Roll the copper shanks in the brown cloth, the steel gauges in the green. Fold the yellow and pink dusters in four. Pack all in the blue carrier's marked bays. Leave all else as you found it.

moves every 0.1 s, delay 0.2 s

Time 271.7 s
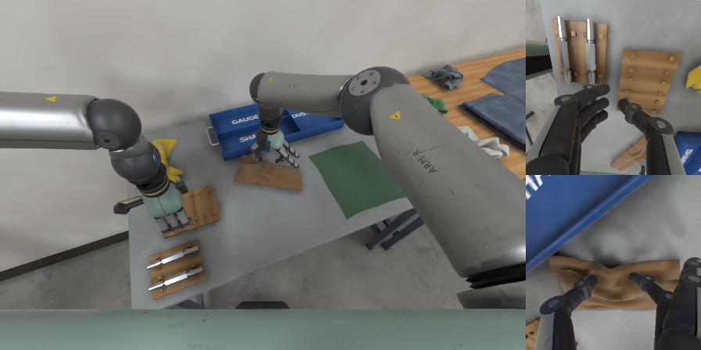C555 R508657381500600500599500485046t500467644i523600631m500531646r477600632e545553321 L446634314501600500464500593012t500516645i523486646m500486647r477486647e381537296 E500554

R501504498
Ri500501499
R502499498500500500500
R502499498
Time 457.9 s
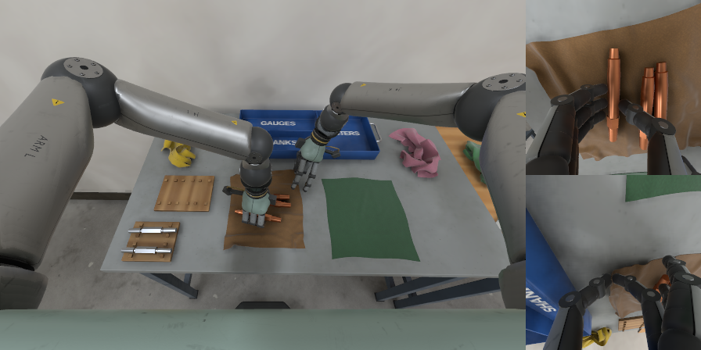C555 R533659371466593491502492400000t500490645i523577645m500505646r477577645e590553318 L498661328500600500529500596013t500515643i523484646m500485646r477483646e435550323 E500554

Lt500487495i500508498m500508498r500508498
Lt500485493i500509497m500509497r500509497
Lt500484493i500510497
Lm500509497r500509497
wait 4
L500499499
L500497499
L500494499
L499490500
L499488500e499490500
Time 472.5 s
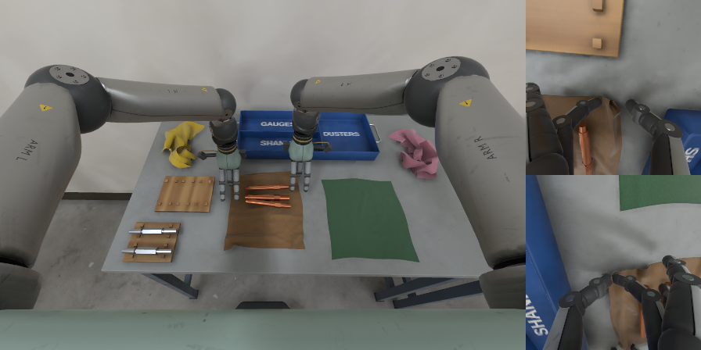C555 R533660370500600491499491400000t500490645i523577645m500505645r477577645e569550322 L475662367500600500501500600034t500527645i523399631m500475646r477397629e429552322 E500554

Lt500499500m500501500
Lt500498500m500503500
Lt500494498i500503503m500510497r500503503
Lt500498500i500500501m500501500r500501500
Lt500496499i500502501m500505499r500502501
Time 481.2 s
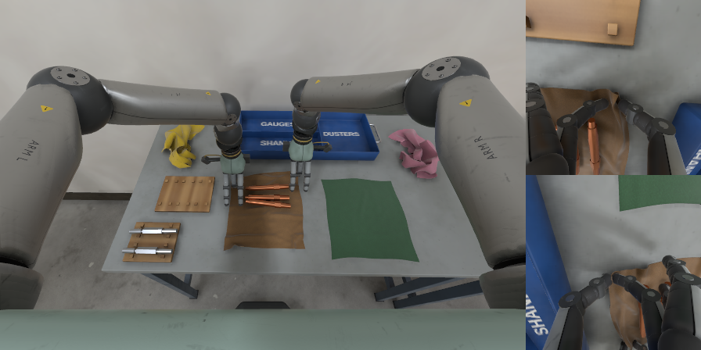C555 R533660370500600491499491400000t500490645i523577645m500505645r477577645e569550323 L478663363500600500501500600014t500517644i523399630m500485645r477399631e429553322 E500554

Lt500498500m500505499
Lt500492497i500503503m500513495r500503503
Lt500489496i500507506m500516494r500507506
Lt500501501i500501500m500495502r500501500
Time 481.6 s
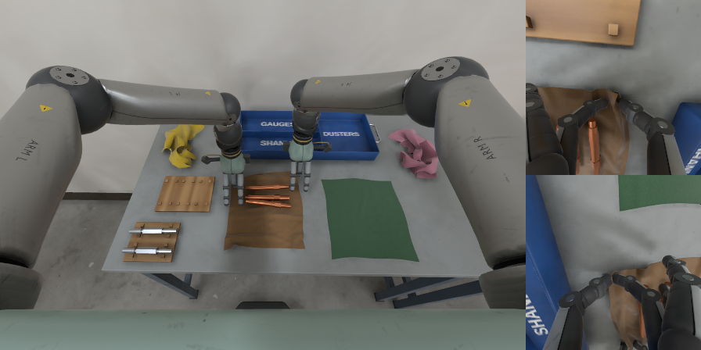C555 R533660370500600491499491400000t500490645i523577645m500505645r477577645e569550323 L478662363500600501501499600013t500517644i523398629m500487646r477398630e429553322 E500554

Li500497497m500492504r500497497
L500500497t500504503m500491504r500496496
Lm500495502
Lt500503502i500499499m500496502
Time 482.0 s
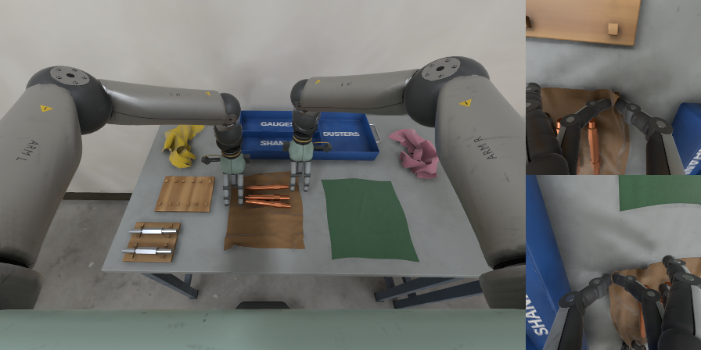C555 R533660370500600491499491400000t500490645i523577645m500505645r477577645e569550323 L478663363500600500501500600007t500514644i523399631m500489645r477402633e429553322 E500554

Lt500502501m500498501
L500502498t500499500m500502500
Lt500494498i500504503m500509497r500497498
Lt500489496i500506505m500516493r500501501
Lt500488495i500506505m500516492r500504503
Lt500488495i500506505m500516492r500507505
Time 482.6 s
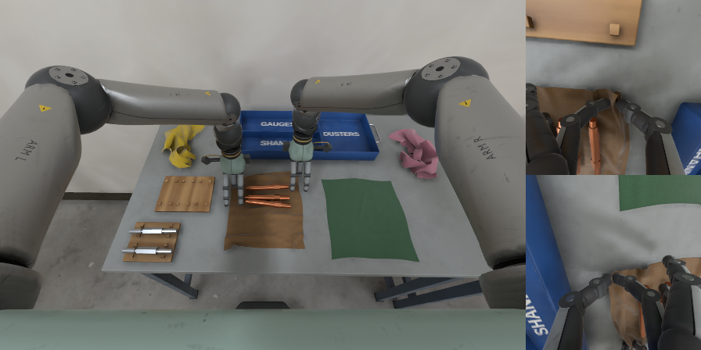C555 R533660370500600491499491400000t500490645i523577645m500505645r477577645e569550323 L478663363500600501501499600006t500513644i523398630m500490645r477402633e429553322 E500554

Li500506505r500507505
L499501497i500507505r500507504
Li500507504r500507504
Li500507504r500507504
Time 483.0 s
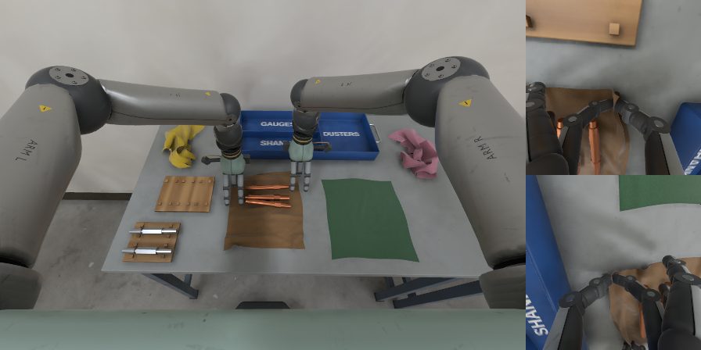C555 R533660370500600491499491400000t500490645i523577645m500505645r477577645e569550322 L478663362500600501501499600000t500511643i523406636m500493644r477408637e429553322 E500554

Li500507504r500507504
Li500507504r500507504
Li500507504
Li500506503
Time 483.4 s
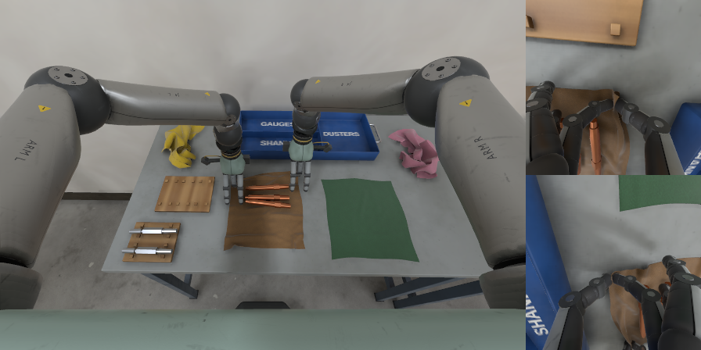C555 R533660370500600491499491400000t500490645i523577645m500505645r477577645e569550322 L478663362500600501501499600000t500511643i523414641m500493644r477416642e428553322 E500554

hold
Lr500501500
R500495497501500499500 L500497498
R501490494502500499500 L499493497r500501500
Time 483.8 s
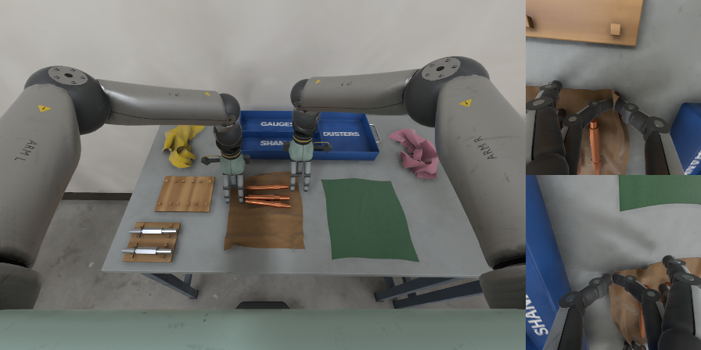C555 R533660370500600491499491400000t500490645i523577645m500505645r477577645e569550322 L478663362500600500501500600000t500511643i523421645m500493644r477420645e428553322 E500554

R501486491503500500500 L499489496500499501500r500501500
R500485489503500500500 L499488495t500488495
R500487487503500500500 L499489494
R500490485503500500500 L499492493
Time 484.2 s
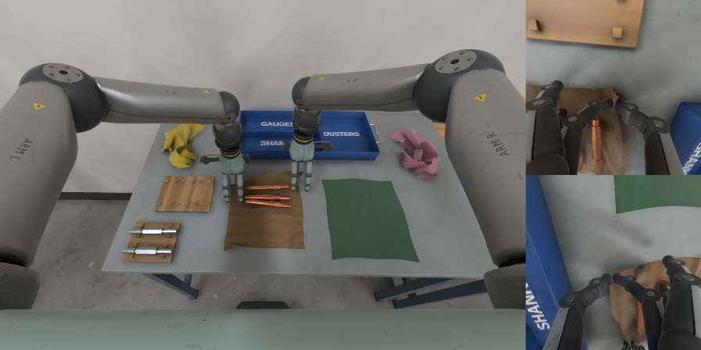C555 R533657368500600494499494400000t500490645i523577645m500505645r477577645e573547322 L478660361500600500501500600000t500511644i523422645m500493644r477422645e428551321 E500554

R500492485503500500500 L499495493m500517492
R500494484502500500500 L500496492
R500496483501500500500 L500497490
R500497483 L500498490
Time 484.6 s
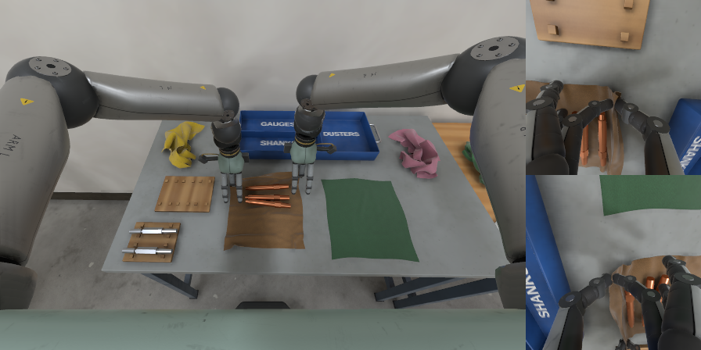C555 R533652363500600499499499400000t500490645i523577645m500505645r477577645e580542320 L478657359499600500501500600000t500510644i523422645m500493644r477422645e426549321 E500554

R500499483 L500499490
R500501483 L500499489
R500501483 L499499488
R501501483 L499499488
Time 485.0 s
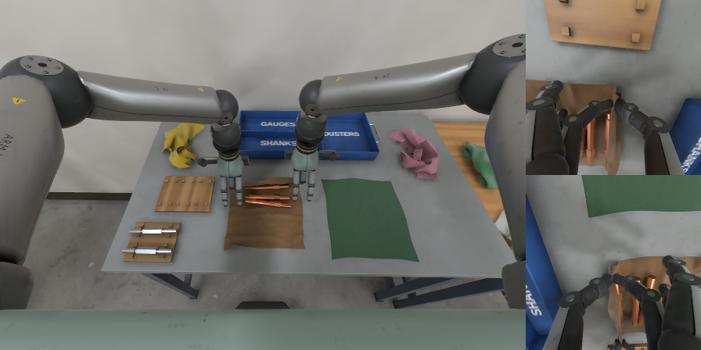C555 R533651356500600500499500400000t500490645i523577645m500505645r477577645e584541319 L478657355499600500501500600000t500511644i523422645m500493644r477422645e424549321 E500554

R500502483 L500499488
R500503483 L500500488
R500505482 L500501487t500487494
R500506481e503502499 L500501487
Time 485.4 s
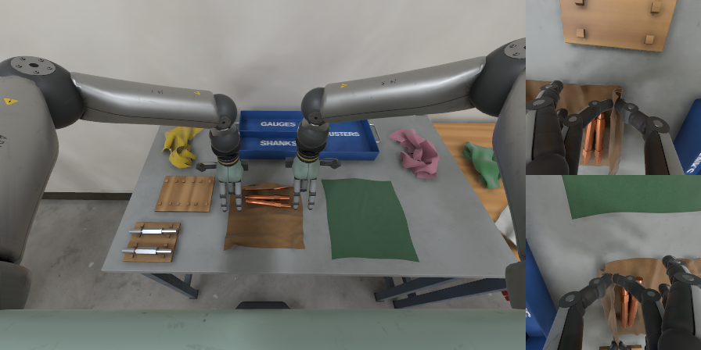C555 R533652349500600500499500400000t500490645i523577645m500505645r477577645e587542318 L478656350499600500501500600000t500511644i523422645m500493644r477422645e421549320 E500554

R500506483 L500501489e499499500
R500504488 L500501491
R500502493 L500500494499500500500
hold
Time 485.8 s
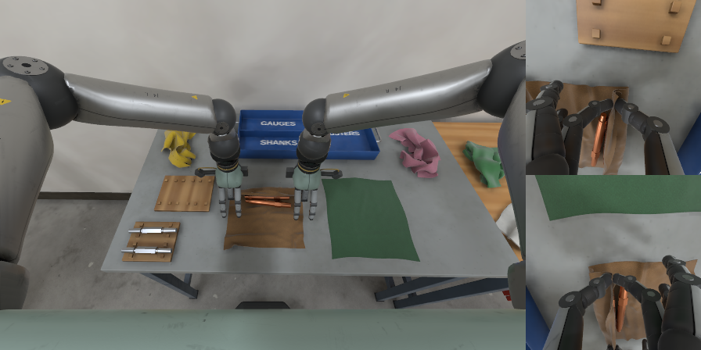C555 R533654342501600500499500400000t500490645i523577645m500505645r477577645e589542318 L478656346499600500501500600000t500510644i523422645m500493644r477422645e420548320 E500554

hold
hold
hold
hold
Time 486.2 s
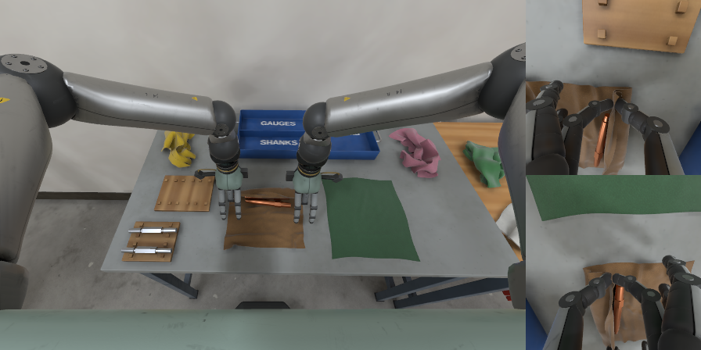C555 R533655340500600500499500400000t500490645i523577645m500505645r477577645e590542318 L478656344499600499501501600000t500510644i523422645m500493644r477422645e420548320 E500554

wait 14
R499500497 L500499497
R499501494 L500500495501500499500
R500502491 L499501492
R500503488 L499502489
R499504487 L499502489
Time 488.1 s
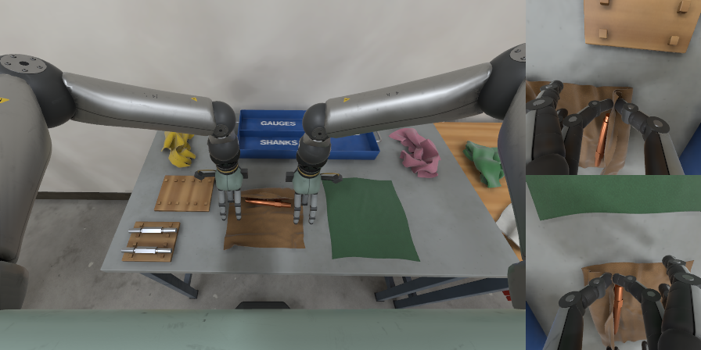C555 R532655339500600500499500400000t500490645i523577645m500505645r477577645e590543318 L478657344500600500501500600000t500510644i523422645m500493644r477422645e419548320 E500554

R500504488 L499501489
R500503490 L499501491
R500502492 L500501493
hold
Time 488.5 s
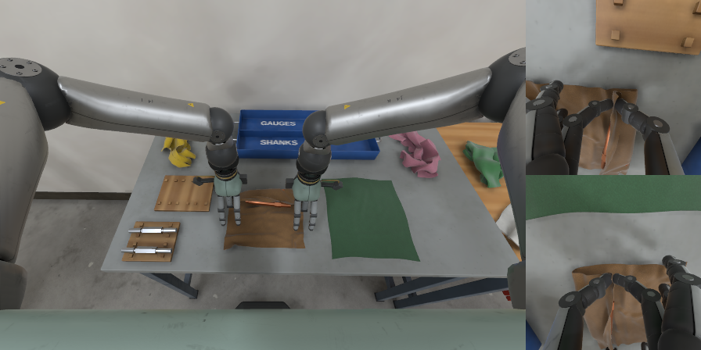C555 R532657335500600500499500400000t500490645i523577645m500505645r477577645e590544318 L477658339500600500501500600000t500510644i523422645m500493644r477422645e417549319 E500554

hold
L499499499
hold
hold
L500499499
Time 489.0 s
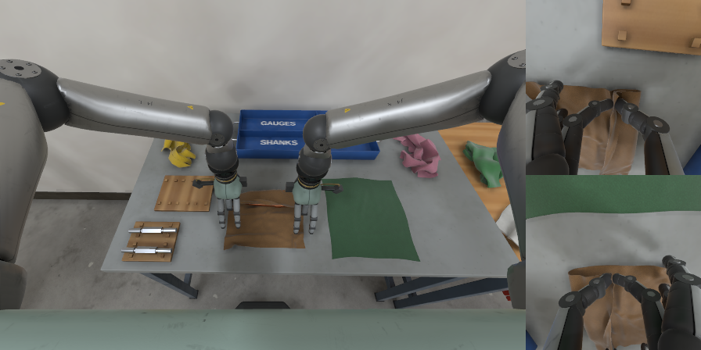C555 R532658333500600500499500400000t500490645i523577645m500505645r477577645e591544317 L477658338500600500501500600000t500510644i523422645m500493644r477422645e417549319 E500554

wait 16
R500499499501500500500
hold
hold
hold
R500501498 L500500498
R501503497 L500502498
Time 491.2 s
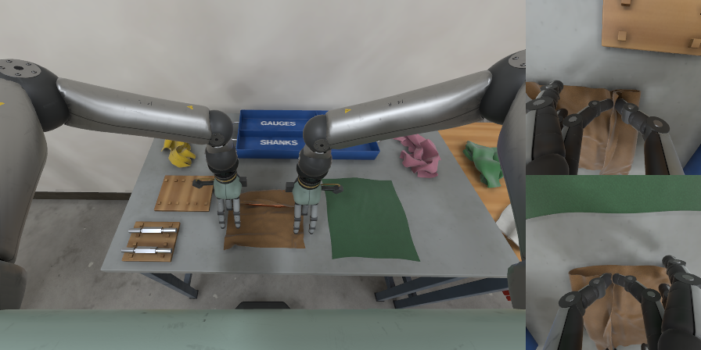C555 R532658333500600501499501400000t500490645i523577645m500505645r477577645e591544317 L477658338500600500501500600000t500510644i523422645m500493644r477422645e417549319 E500554

R501504496 L500503497
R501503496i500501500r500501500 L500502496t500489495m500516493
R500502496t500511495i500507497m500486493r500507497 L500501496t500490496m500513494
R500501496500500501500t500504498i500516491m500496498r500516491 L500500496t500491496m500512494
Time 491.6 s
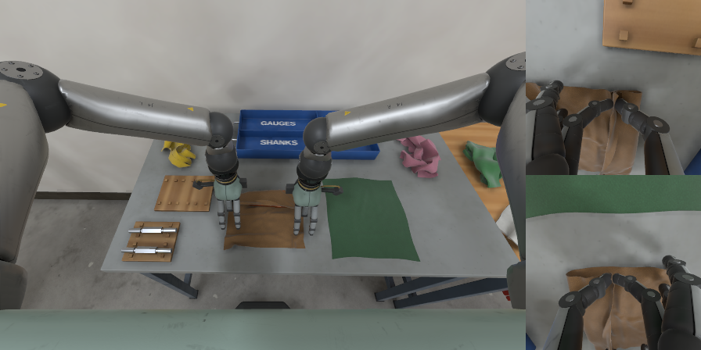C555 R532659332500600501499501400000t500490645i523577645m500505645r477577645e591545317 L477659337500600500501500600000t500510644i523422645m500493644r477422645e417550319 E500554

R500500496t500496500i500519489m500507501r500519489 L500499496t500494498i500494497m500508497r500493497
R501499496t500499500i500517489m500505501r500516489 L500499496t500499500i500486492m500501500r500483491
R500499496t500495500i500512491m500508501r500511492 L500499496t500506501i500481489m500492502r500481489
R500499496t500498500m500503500r500505495 L500500496t500504501i500484489m500494502r500485490
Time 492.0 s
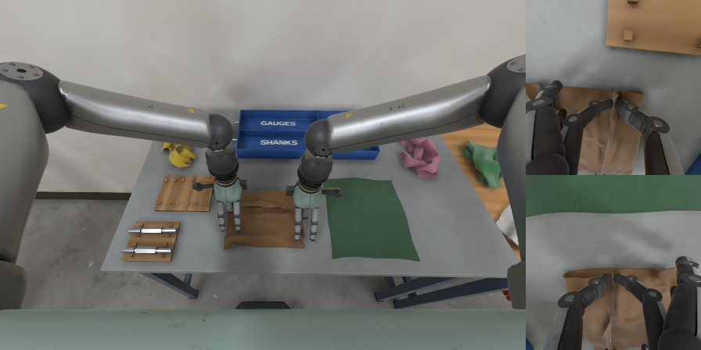C555 R532660331499600500499500400002t500488645i523594636m500508646r477595636e592546317 L477659336500600500501500600000t500511644i523419644m500493645r477419643e417550319 E500554

R499499496t500495500m500505500r500504496 L499500495t500507501i500488491m500491502r500491493
R499499495t500498500m500501500r500504497 L499499495t500502500i500493494m500498500r500494495
R500499494t500496500m500504500r500502498 L500498494t500504500m500496500r500496496
R500499494t500498500m500502500r500504496 L500498493t500501500m500499500
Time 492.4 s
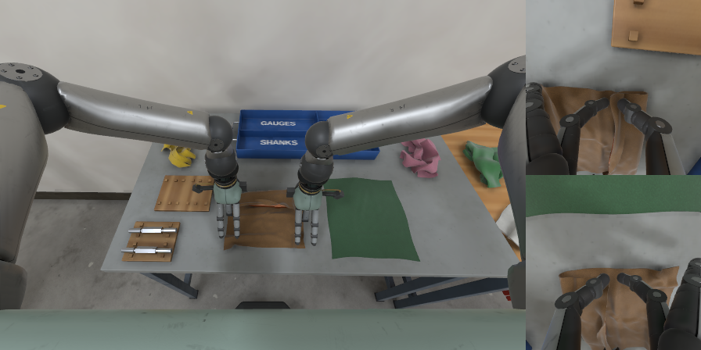C555 R532660330499600500499500400011t500485645i523602630m500514646r477599632e592546317 L477660335500600500501500600013t500516645i523400631m500485647r477401632e416550319 E500554

R500497494t500495500m500505500r500502498 L500498492t500504500m500496500
R499496493t500498500m500501500 L499497491t500501500m500499500
R498495491t500496500m500504500 L499495489t500504500m500496500r500498498
R498494489t500498500m500502500 L499494486t500501500m500499500
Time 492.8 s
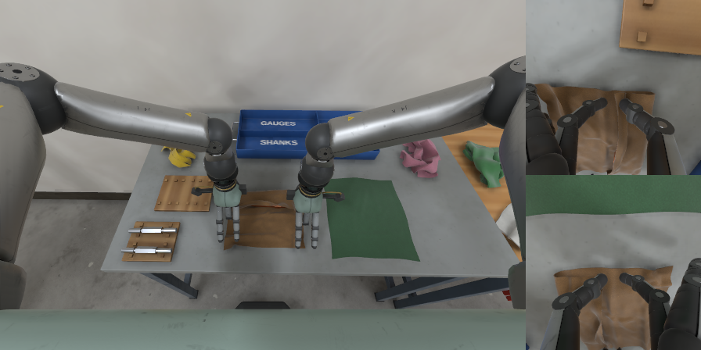C555 R532659328499600500499500400018t500481645i523602629m500517646r477602629e593546317 L477659332500600500501500600018t500519645i523398629m500483647r477401632e415550319 E500554

R497493485t500495500m500505500e496493501 L498494480t500504500m500496500
R496493480501500500500t500493500m500507500e496494501 L498493474t500507500m500493500r500497498
R495493474 L497493467501501500500t500507500
R495494471501499500500 L496493465r500496496e496497498
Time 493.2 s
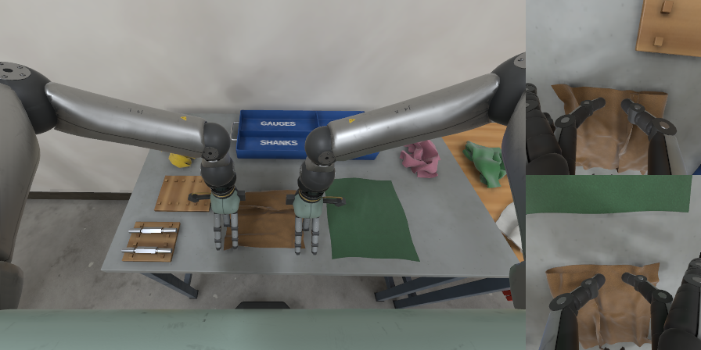C555 R531657322499600501499501400025t500478645i523602629m500521647r477603629e592545317 L476657325500600500501500600024t500521645i523398629m500480647r477402633e413550318 E500554

R496495481 L498495477501500500500r500497497
hold
hold
hold
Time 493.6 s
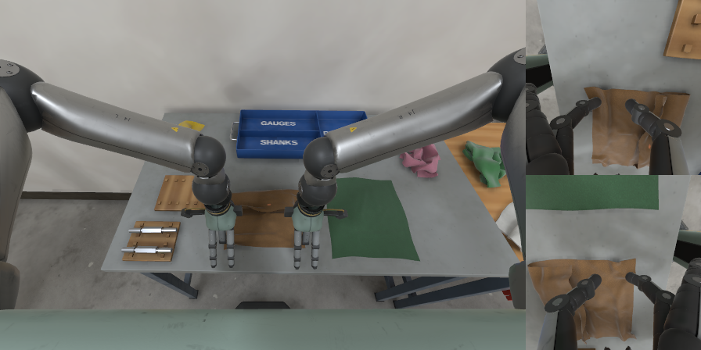C555 R529654314499600502500502400035t500473645i523602629m500526647r477603629e591543318 L475654314500600502501498600035t500527645i523398629m500474647r477398630e412548318 E500554

hold
hold
R500499498501499500500 L500499498500501500500
R500500498501496500500 L501500497500503500500
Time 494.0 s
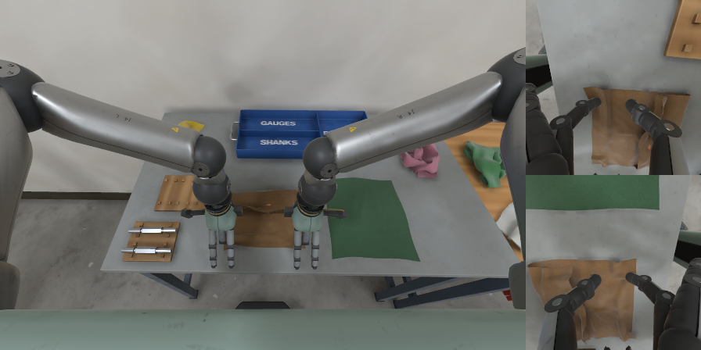C555 R529655314499600502500502400035t500473645i523602629m500526647r477603629e591543317 L475655314500600502501498600035t500527645i523398629m500474647r477398629e412548317 E500554

R499501498500493499500 L501501497500506500500
R499502498500490499500 L502502496500509500500
R499502497500487500500 L502502496500511500500
R499502496500485500500 L502502495500513500500
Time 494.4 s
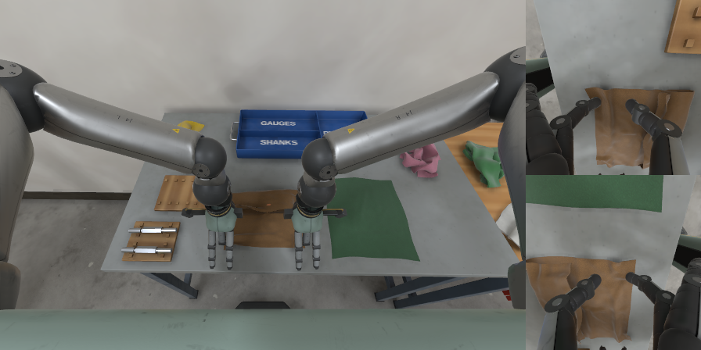C555 R529655313500600502508502400035t500473645i523602629m500526647r477603629e590543318 L476655314500600502508498600035t500527645i523398629m500474647r477398629e412548318 E500554

R499503496500484500500 L503502494500514500500
R498503496500483500500 L503502494500515500500
R498503496500482500500 L503503494500515500500
R498503496500482500500m500499500 L503503494500515500500
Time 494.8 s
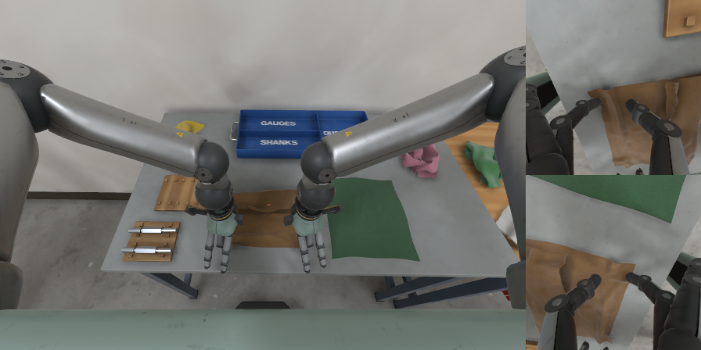C555 R529657312500600502530502405035t500473645i523602629m500526647r477603629e589544318 L477656312500600502528498596035t500527645i523398629m500474647r477398629e414549318 E500554

R498502496500484500500 L503502494500515499500
R498502496500485500500e493496502 L503502495500514499500
R499502496500487500500e495497501 L502502495501511500500
R499502497500488500500 L502502496501510500500e506497502
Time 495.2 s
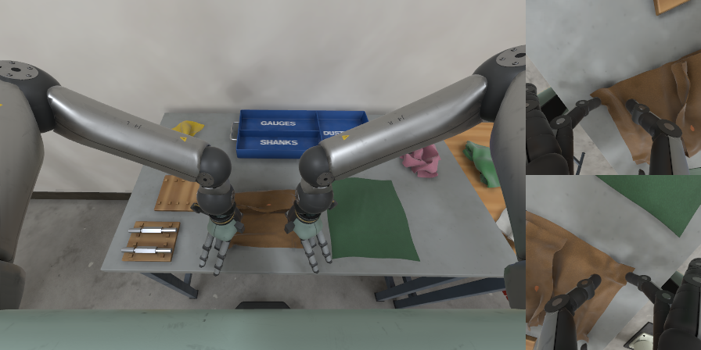C555 R528658311499600502554502416035t500473645i523602629m500525647r477603629e588544319 L478658309501600501549498587035t500527645i523398629m500474647r477398629e415549319 E500554

R500501498500492500500 L501501497500507500500e504498502
R500499499500495500500 L501499498500504500500
L500500498500502500500
L500499499
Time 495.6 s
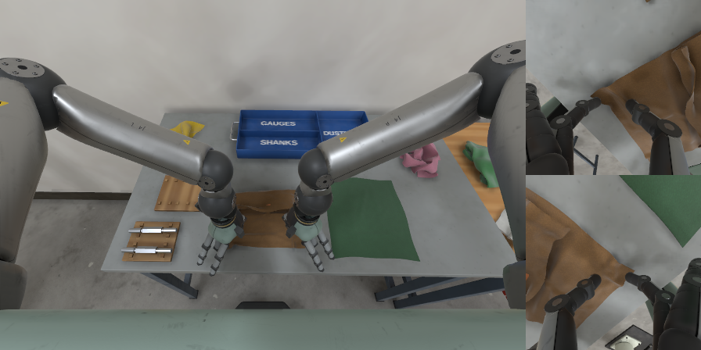C555 R527659310499600502566502425035t500473645i523602629m500525647r477603629e586543319 L479659308501600502560498580035t500527645i523398629m500474647r477398629e417549320 E500554

hold
hold
R500501499 L500501499
R499503499 L500503499
R499504499 L500504499
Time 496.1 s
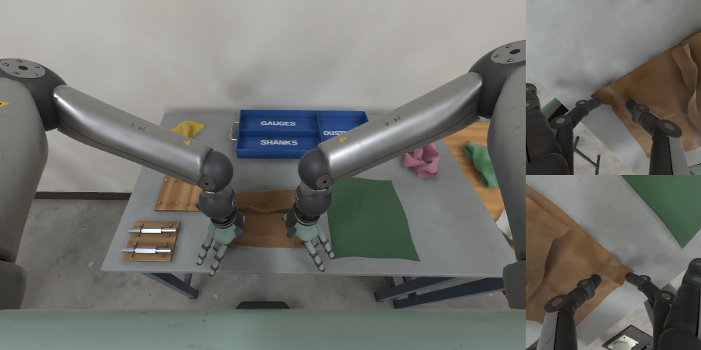C555 R527659310499600502567502426035t500473645i523602629m500525647r477603629e586543319 L479659308501600502561498579035t500527645i523398629m500474647r477398629e417549320 E500554

R500503500 L500503500
R500501500500499500500
L501500499
R500499499500500500500
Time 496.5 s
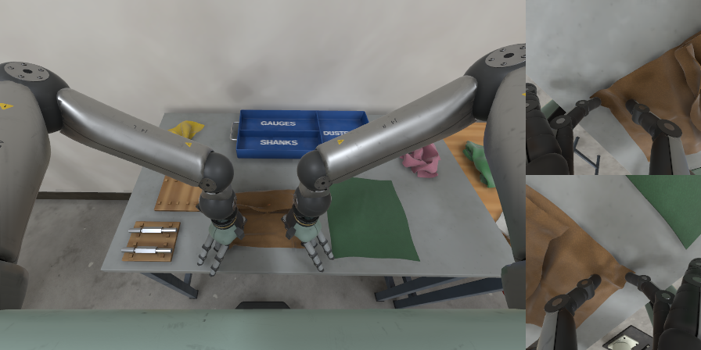C555 R527661310499600502567502426035t500473645i523602629m500525647r477603629e586544319 L479660308501600502561498579035t500527645i523398629m500474647r477398629e418550320 E500554

hold
hold
R500501499 L499500499
R500502499 L499501499
R500503498 L500502499
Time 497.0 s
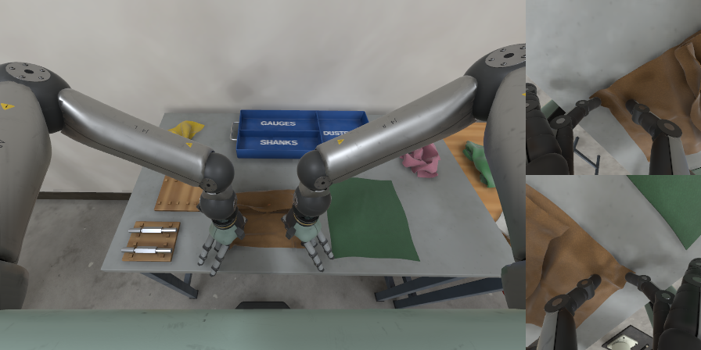C555 R527661310499600501568502426035t500473645i523602629m500525647r477603629e586544319 L479661308501600502561498579035t500527645i523398629m500474647r477398629e418550320 E500554

R500503499 L500503499
R500503499 L500503498
R500502499
R500502499 L500502499t500499500m500500501
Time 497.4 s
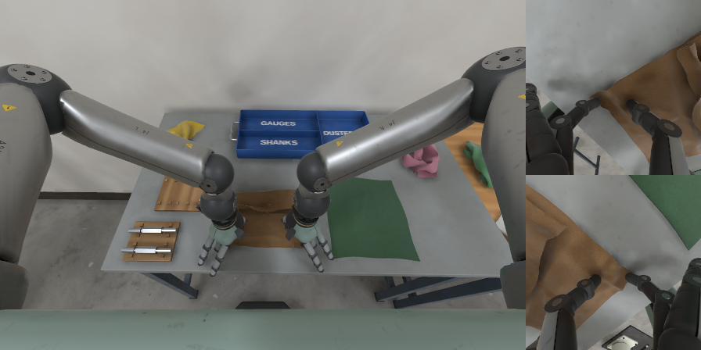C555 R527662310499600501568502426035t500473645i523602629m500525647r477603629e585545320 L479661308501600501561498579035t500527645i523398629m500474646r477398629e418551320 E500554

Rt500501500m500501501
L500502499500500500500
hold
Rt500502500m500499501 L500502500t500497500m500501501
Rt500503499m500496499r500499501 L500502500500500500500t500496499m500504499
R499502500t500509498i500498502m500488497r500495504 L501502500t500491497i500504504m500513496r500504504
Rt500514495i500494505m500480493r500494505 L501502501t500486495i500506505m500521493r500506505
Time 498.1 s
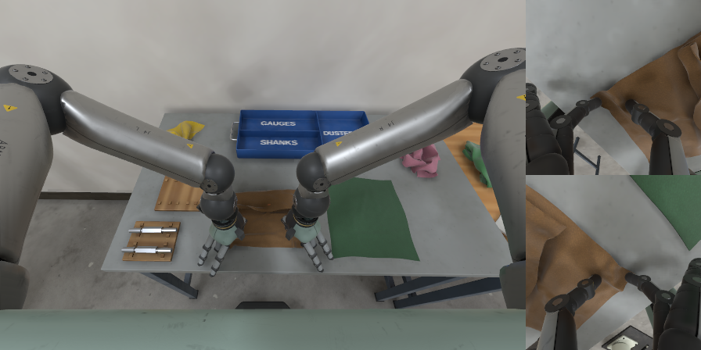C555 R527662310499600501568502426033t500474645i523602629m500525646r477603629e585546320 L479662309501600501561498579033t500526645i523398629m500475646r477398629e418551320 E500554

R499501500t500514495i500492507m500481493r500494505 Lt500486495i500506505m500519493r500506505
Rt500513496i500493506m500485495r500494505 L500500500t500488497i500506505m500514496r500506505
R499499500t500509498i500494505r500494505 L501499500t500491498i500506505m500508498r500506505
R499499500t500508499i500494504m500493499r500493505 L502499500t500492499i500507505m500506499r500507505
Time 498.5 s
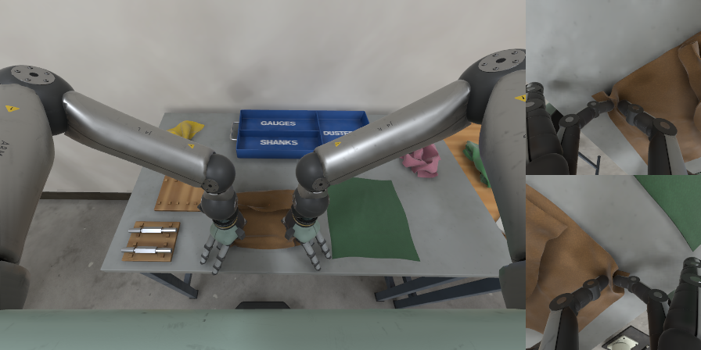C555 R527663310499600501568502426001t500486641i523597634m500505640r477597634e585546320 L479662309501600501561498579001t500514641i523403634m500495640r477403634e418551320 E500554

R499499500t500508498i500495503m500492498r500493504 Lt500492498m500507498
R499500500t500509497i500497502m500491497r500494504 L501500500t500491498m500509497
R499500501t500510497i500495503m500490496r500493504 L501500501t500491497i500504503m500510496r500505503
Ri500495503m500489496r500493504 Lt500491497i500505503m500511496r500505503
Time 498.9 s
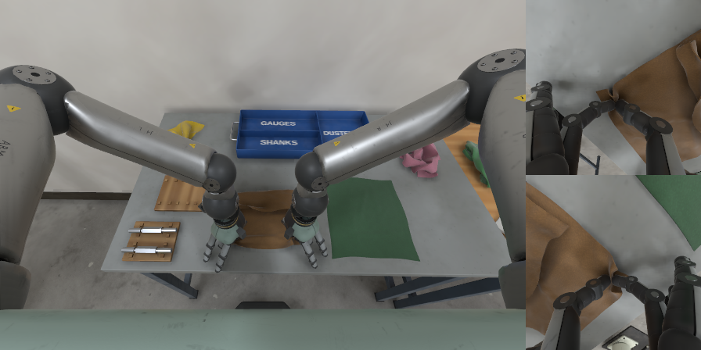C555 R526663311499600501568502426000t500487642i523589639m500505641r477588640e585546320 L480662309501600501561498579000t500511642i523410639m500495642r477410639e419551320 E500554

R498500500r500496502 L501500501t500491497i500504502m500512495r500505503
R498500500t500511496i500497502m500488495r500497501 Lt500490496i500501500m500513494r500504502
R499500500499500500500i500497501r500497501 L501500500i500501501
Ri500498501m500487494r500497501 Lt500490496i500504502m500514493r500502501
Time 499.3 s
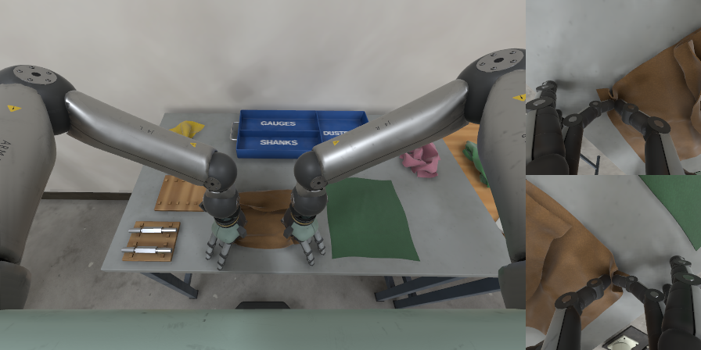C555 R526663312499600502568502426000t500488643i523585642m500505642r477582643e584546320 L480662310501600501561498579000t500509642i523415642m500495643r477415642e419551320 E500554

Rt500511495r500497501 Li500503501r500503501
Ri500498501 Li500499499
Li500501500
Li500503501r500503501
hold
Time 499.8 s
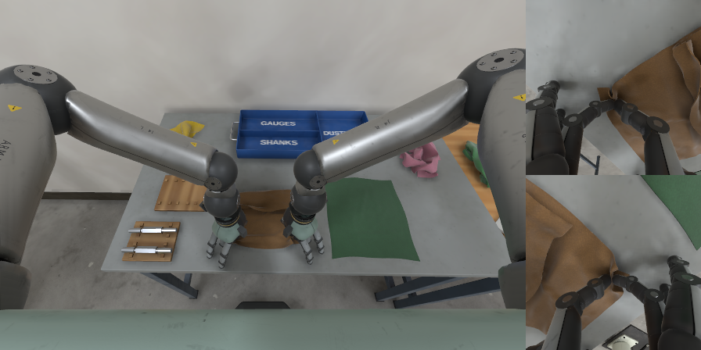C555 R526662312499600501568501426000t500488643i523582643m500506643r477578645e584546320 L481662310501600501561498579000t500509643i523417643m500495643r477420644e419551320 E500554

Ri500499500 Lt500490496i500504502
hold
Ri500498500 Lm500514494
Ri500498501
hold
Lt500489495m500515492
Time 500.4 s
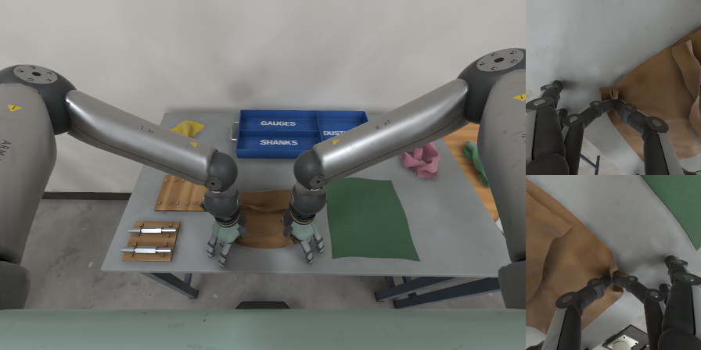C555 R526662312499600501568501426000t500488643i523578645m500506643r477578645e584546320 L481662310501600501561498579000t500508643i523422645m500496644r477422645e419551320 E500554

L500500499t500491496i500498499m500513494r500498499
Lt500496499i500488493m500506498r500489494
L500499499t500504501i500486492m500495502r500483490
L500497499t500506502i500479486m500492503r500481488
L500497499t500508502m500490503r500484489
L500497499i500490492
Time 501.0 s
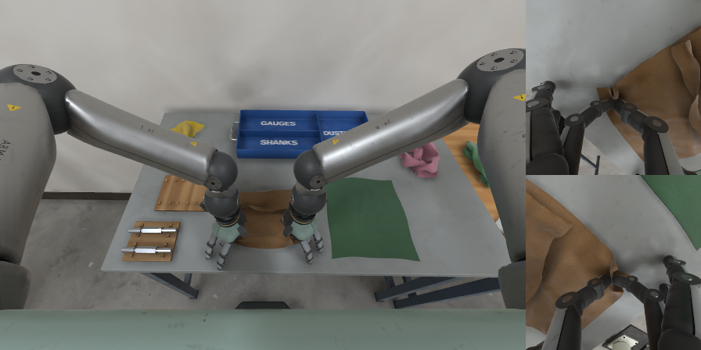C555 R526662312499600501568501426000t500488643i523578645m500506643r477578645e584546320 L481662310501600501561498579000t500510644i523411639m500494645r477410638e419551320 E500554

L498498500i500495496m500496500
L496499501t500505500m500496500
L494499501t500502500m500498500
L493499501t500505500m500495500
